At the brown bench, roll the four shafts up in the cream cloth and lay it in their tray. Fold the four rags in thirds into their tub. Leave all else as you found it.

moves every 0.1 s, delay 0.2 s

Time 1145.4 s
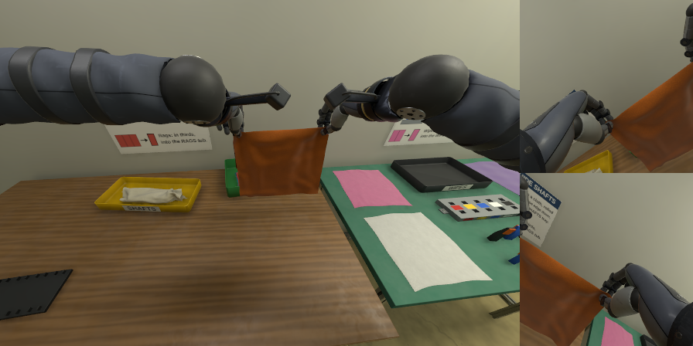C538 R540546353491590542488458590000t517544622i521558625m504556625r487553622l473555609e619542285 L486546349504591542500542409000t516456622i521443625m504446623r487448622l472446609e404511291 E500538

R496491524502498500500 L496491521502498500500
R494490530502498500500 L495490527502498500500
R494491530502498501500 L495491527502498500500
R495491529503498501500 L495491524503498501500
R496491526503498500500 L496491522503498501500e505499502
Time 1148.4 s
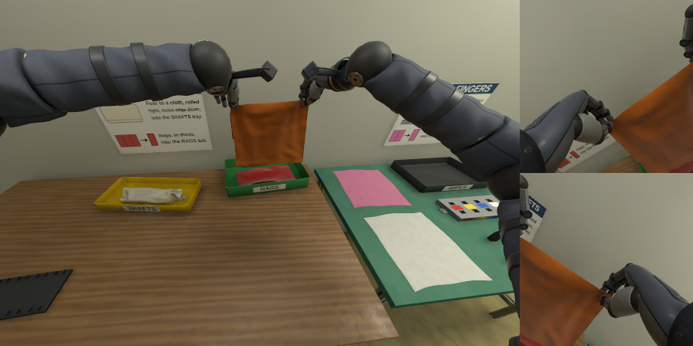C538 R534539389486587548481450585000t517544622i521558625m504556625r487553622l473555609e604542299 L480539381500587550506550413000t516456622i521443625m504446623r487448622l472446609e410515298 E500538

hold
hold
hold
hold
hold
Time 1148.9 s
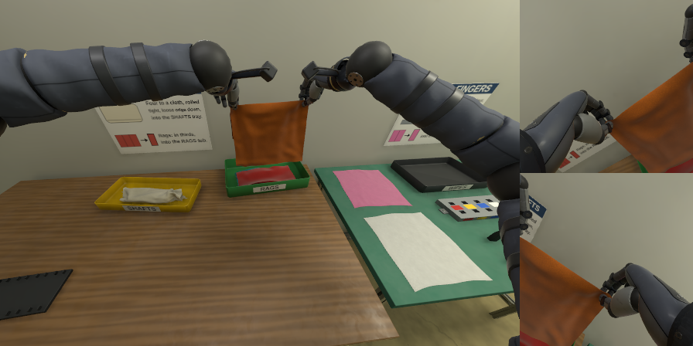C538 R534539389486587548481450585000t517544622i521558625m504556625r487553622l473555609e604542299 L480539381500587550506550413000t516456622i521443625m504446623r487448622l472446609e410515298 E500538

hold
hold
hold
hold
R500507504 L501507502500499500500
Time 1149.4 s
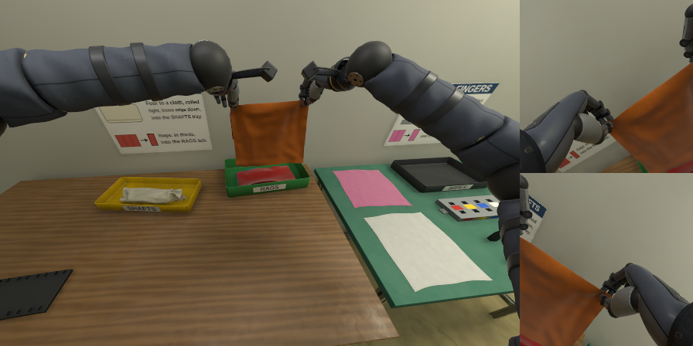C538 R534539389486587548481450585000t517544622i521558625m504556625r487553622l473555609e604542299 L481539381500587550506550413000t516456622i521443625m504446623r487448622l472446609e410515298 E500538

R500515508499499500500 L501515505499498500500e505503504
R501520510498498500500 L502519507498498500500e505504505
R502519510498498500500 L502519507498498500500e505505505
R501517508499498500500 L501518505498498500500
R500516507499498500500 L501516503499498499500
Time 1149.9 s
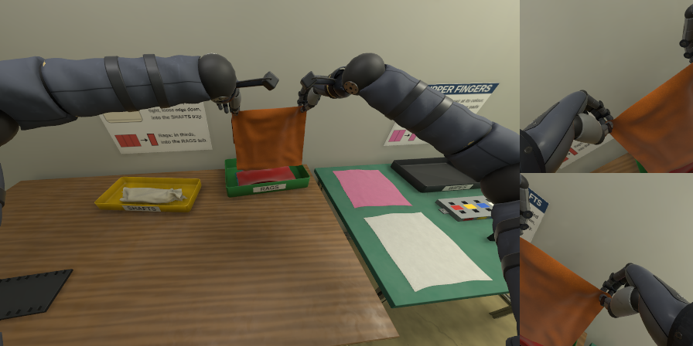C538 R534546392485588545479452585000t517544622i521558625m504556625r487553622l473555609e603545300 L481546383498588548509548413000t516456622i521443625m504446623r487448622l472446609e412517299 E500538

R500516505 L500515503499499499500
R500515504499499499500 L500516503498500500500
R500515502498500499500e500502500 L500515502498500500500
R500514501498500500500e500500500 L500514501
R500513500498500500500e501503500 L499513500499500499500
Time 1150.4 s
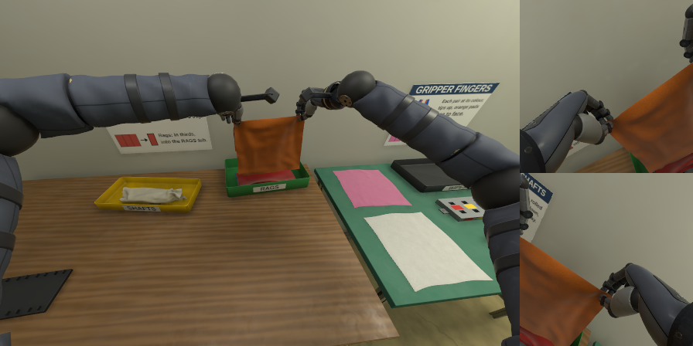C538 R534555395485589543477455586000t517544622i521558625m504556625r487553622l473555609e603549300 L481554385498589545510545411000t516456622i521443625m504446623r487448622l472446609e413521302 E500538

R500513500498500500500 L499513500498500499500
R499514501 L500514501498500500500
R500514501498500499500 L500515501498500500500
R500508501 L500508501
R500503500
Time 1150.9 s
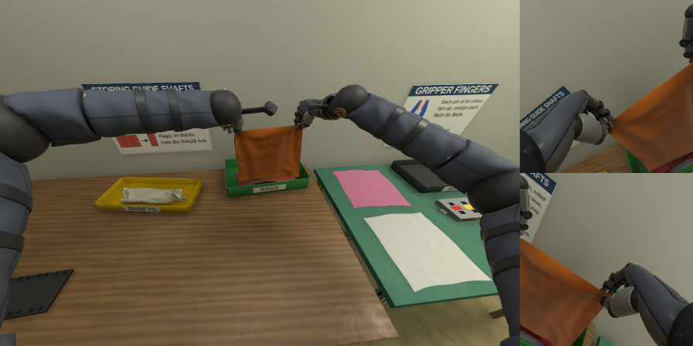C538 R534563396485590540477458588000t517544622i521558625m504556625r487553622l473555609e603552301 L481563385499590543511542410000t516456622i521443625m504446623r487448622l472446609e413524304 E500538

hold
L500499499
hold
hold
hold
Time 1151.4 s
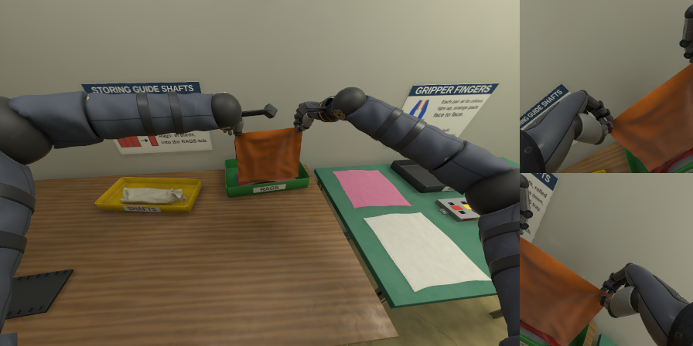C538 R534564396486591539477458588000t517544622i521558625m504556625r487553622l473555609e603552301 L481563385499591542511542410000t516456622i521443625m504446623r487448622l472446609e413525304 E500538

hold
hold
hold
hold
hold
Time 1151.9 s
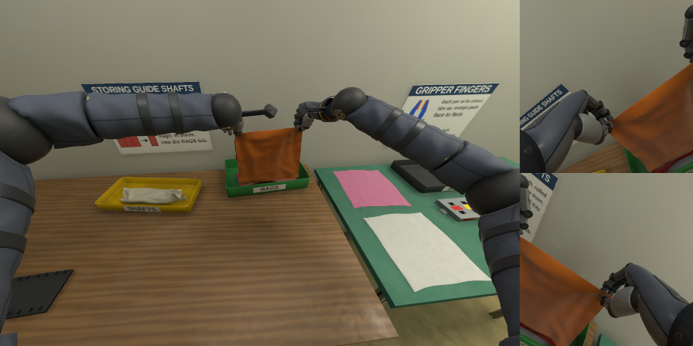C538 R534564396486591539477458588000t517544622i521558625m504556625r487553622l473555609e603552301 L481563385499591542511542410000t516456622i521443625m504446623r487448622l472446609e413525304 E500538

hold
hold
hold
hold
hold
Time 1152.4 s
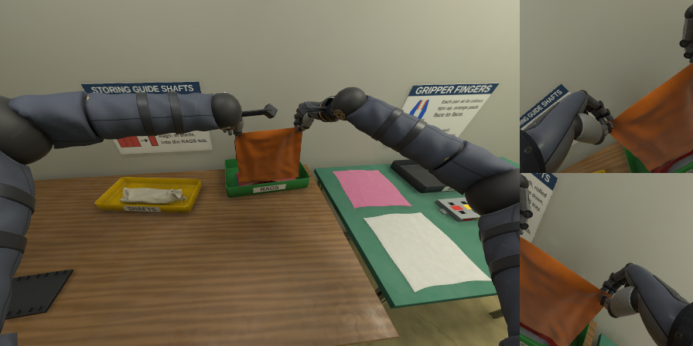C538 R534564396486591539477458588000t517544622i521558625m504556625r487553622l473555609e603552301 L481563385499591542511542410000t516456622i521443625m504446623r487448622l472446609e413525304 E500538

hold
R499507504 L499508504499500500500
R498514509498500500500 L498515509498500500500
R497517513497500500500 L497516513498500500500
R496515516498500500500 L497515516498500499500e505506504
R496517519498500499500 L496517519498500499500
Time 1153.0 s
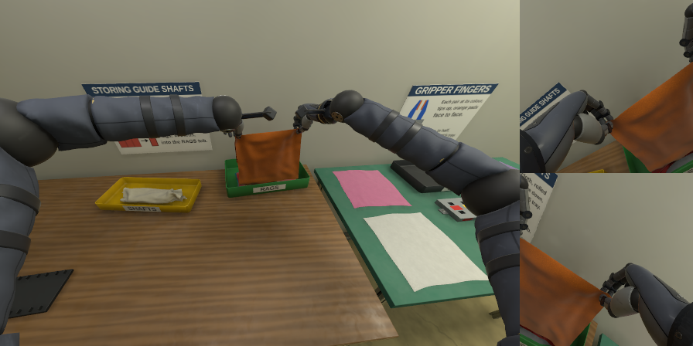C538 R534566398486591538477459588000t517544622i521558625m504556625r487553622l473555609e602553302 L481566387499591541511541409000t516456622i521443625m504446623r487448622l472446609e413526305 E500538

R495521522498500499500 L495521522498500500500
R494526527498500500500 L494526527498500500500
R494529530498500500500 L494529530498500499500
R494528530498500499500 L494529530498500499500
R495525527 L494526527498500499500e514516508
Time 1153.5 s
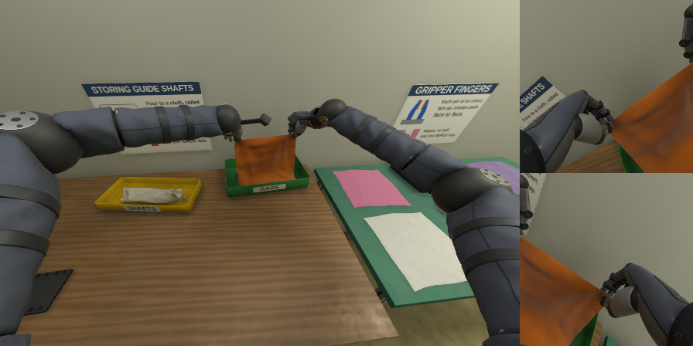C538 R531579410486593534476464590000t517543622i521558625m504556625r487553622l473555609e589558309 L478578400500593537511537408000t516456622i521443625m504446623r487448622l472446609e418535310 E500538

R495522526499501500500 L495523526498500500500
R495522525498501500500 L495521525498500500500
R495519521 L496519520
R496514517499500499500 L496515516
R498509515 L497511513500500500500
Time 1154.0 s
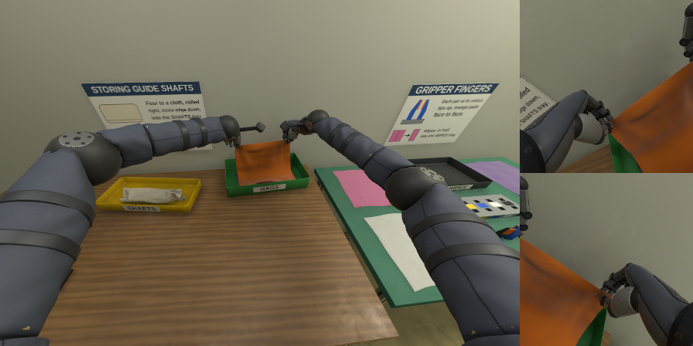C538 R529592424487595530477468592000t517543622i521558625m504556625r487553622l473555609e570561315 L475592414501595532511532406000t516456622i521443625m504446623r487448622l472446609e427544314 E500538

R498509511499500500500 L499510510499500499500
R500512499497500499500 L500512500497500499500
R502515487495500499500 L502514487495500499500
R507517479494501499500e541510496 L504515478493499499500
R507520471492501499500e543508492 L508519471492500499500
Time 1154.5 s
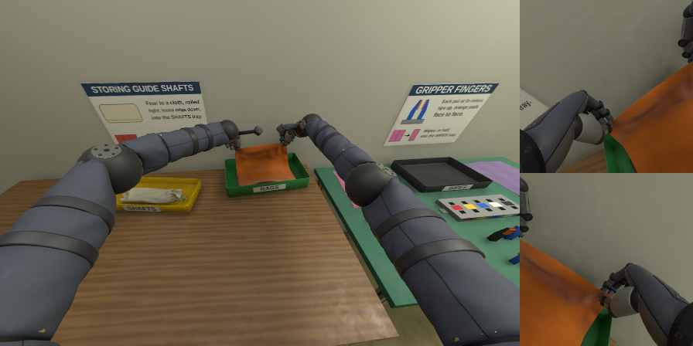C538 R527598429487596527476471593000t517543622i521558625m504556625r487553622l473555609e558560316 L475598418502595530511529405000t516456622i521443625m504446623r487448622l472446609e431549315 E500538

R507523465491500498500e541508491 L507522466491500498500e487498497
R507524463490499498500e537507490 L506524464490500498500
R506524465490500498500e529508490 L505523466490500498500
R506523469490500498500e521508491 L507523469490500498500
R505520475490500499500e512506495 L505521475490500499500
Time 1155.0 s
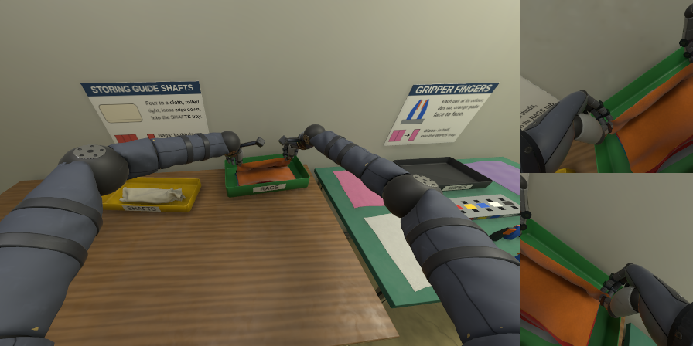C538 R531610411491599511476487596000t517543622i521558625m504556625r487553622l473555609e582566311 L478610401505599514513513402000t516456622i521443625m504446623r487448622l472446609e422549313 E500538

R504515483489500499500e502501499 L504515483489500498500
R502509489490500498500 L502509490490500498500
R500503496494499499500 L501504495
Rl500499500
R500500499499500500500
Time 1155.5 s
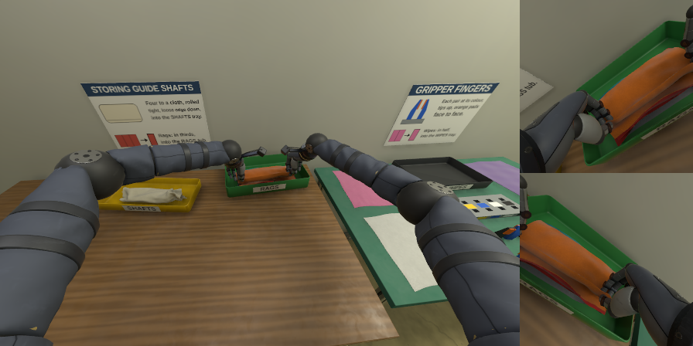C538 R534618400494600494476504597000t517543622i521558625m504556625r487553622l473555609e583567310 L480618390508600496513495401000t516456622i521443625m504446623r487448622l472446609e422551313 E500538

hold
R500499500
hold
hold
Rr500499500
R500499500
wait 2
R500503499 L500503499
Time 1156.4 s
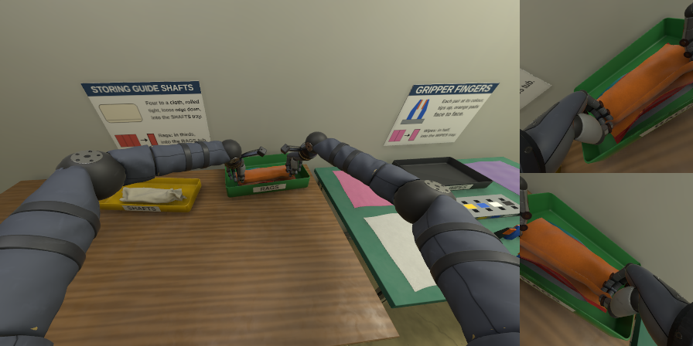C538 R533618400494600493476505597000t517543622i521558625m504556625r487552622l473554609e583567311 L480618390508600496513495401000t516456622i521443625m504446623r487448622l472446609e422551313 E500538

R501506498 L500506499m500501500
R501505499t499506498i499493498m500498499r500502500l499501500 L500505500499500500500t500494498i499507497m500500501r500499500l500499500
R500501502t498497501i500499499m500502500r500506500l499506500 L499501501t500504501i500501499m500496501r500494500l500494500
R499499503499500500500t498491502i500502500m500504500r500508500l500505500 L499499502499500500500t499510502i500497500m500494501r500493499l501494500
R499498502t498489502i500504500m500505500r500508500l500508500 L499499502t500512503i500496500m500493501r500492500l501494500
